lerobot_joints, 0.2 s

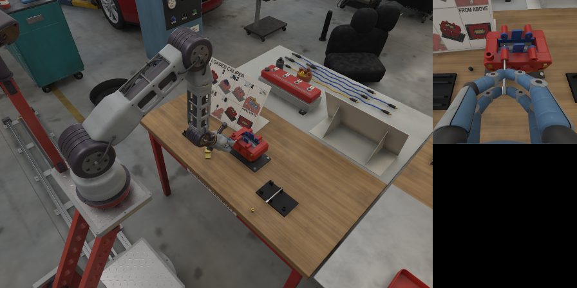R joints 5 59 126 -4 -49 90, 668 -40 133, 69 -2 -72, -3 -100 -1, 0, tips 18 -4 146, 18 6 146, -18 10 146, -18 -12 146. Torso joints 630. Base. Camera -18 -668 1149, 47 48 -74, 71 -70 -1
{"j1.pos": 5.2, "j2.pos": 59.1, "j3.pos": 125.6, "j4.pos": -3.7, "j5.pos": -48.5, "j6.pos": 90.2, "grip.pos": 0, "thumb_x.pos": 18.4, "thumb_y.pos": -4.3, "thumb_z.pos": 145.6, "index_x.pos": 18.4, "index_y.pos": 6.0, "index_z.pos": 145.7, "middle_x.pos": -18.4, "middle_y.pos": 9.6, "middle_z.pos": 146.4, "ring_x.pos": -18.4, "ring_y.pos": -12.3, "ring_z.pos": 146.5, "t1.pos": 630.2, "forward.pos": 0.0, "left.pos": 0.0, "turn_left.pos": 0.0}

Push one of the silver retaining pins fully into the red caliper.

{"j1.pos": 5.0, "j2.pos": 59.2, "j3.pos": 121.8, "j4.pos": -3.6, "j5.pos": -44.8, "j6.pos": 90.5, "grip.pos": 0, "thumb_x.pos": 18.4, "thumb_y.pos": 8.0, "thumb_z.pos": 138.9, "index_x.pos": 18.4, "index_y.pos": -13.7, "index_z.pos": 135.0, "middle_x.pos": -18.4, "middle_y.pos": -13.7, "middle_z.pos": 133.8, "ring_x.pos": -18.4, "ring_y.pos": 11.0, "ring_z.pos": 134.7, "t1.pos": 630.2, "forward.pos": 0.0, "left.pos": 0.0, "turn_left.pos": 0.0}
